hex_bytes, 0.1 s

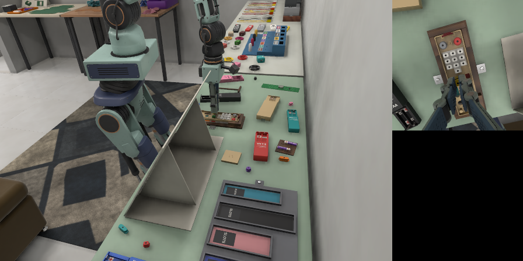R 39 532 937, 0 100 0, -28 0 -96, 8. Base. Camera 588, -3 56 83, 100 6 0

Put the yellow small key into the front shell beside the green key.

8007FE825800800800F56800800800
